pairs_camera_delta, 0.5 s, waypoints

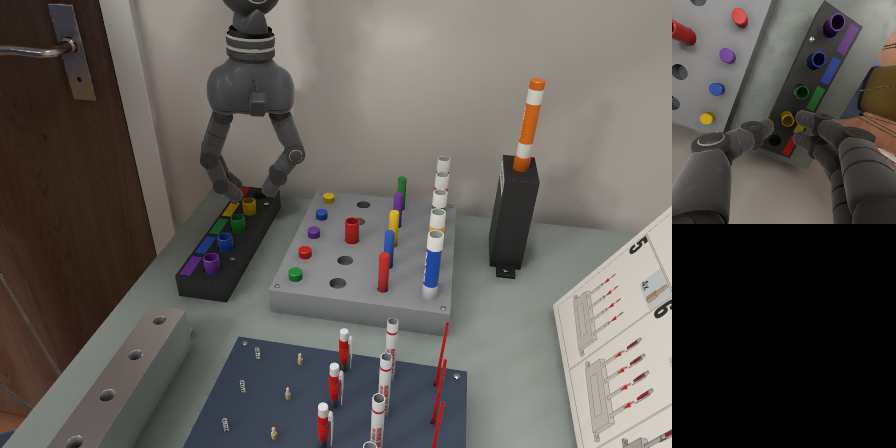R -118 -57 780, -7 86 51, -98 3 -18, 27, tips 0 -25 177, 15 24 178, -15 24 178. Camera 418, -1 -84 -55

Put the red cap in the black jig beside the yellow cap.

position x=+114 y=+16 z=-64 rotation rx=+0.3 ry=+0.5 rz=-0.8 grip=+1 thumb thumb_x=+0 thumb_y=+0 thumb_z=+0 index index_x=+0 index_y=+0 index_z=+0 middle middle_x=+0 middle_y=+0 middle_z=+0
